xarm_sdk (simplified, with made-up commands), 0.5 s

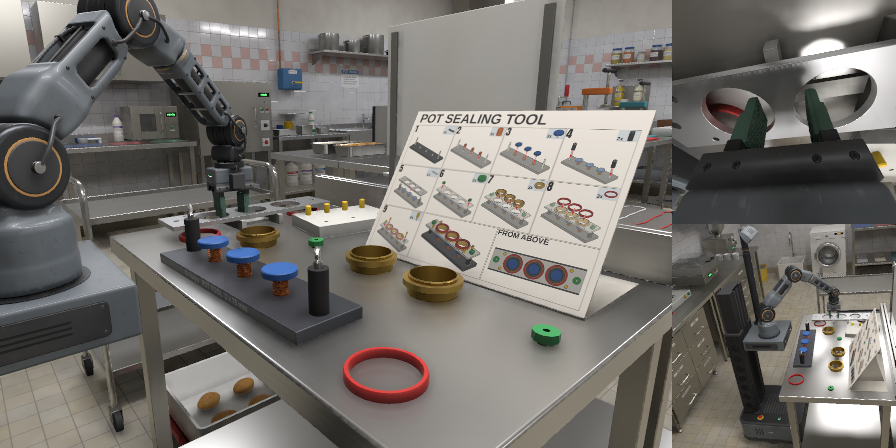R 496 245 40, -1 -1 -100, 100 0 -1, 46. Base. Camera 24 -754 273, 60 76 -24, 78 -62 -1
arm.set_servo_cartesian([496.4, 245.0, 39.6, -179.5, 0.3, 89.9])
arm.set_gripper_position(420)
base.move(0.0, 0.0, 0.0)

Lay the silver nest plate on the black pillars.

arm.set_servo_cartesian([496.6, 244.6, 26.4, -179.6, 0.3, 89.9])
arm.set_gripper_position(58)
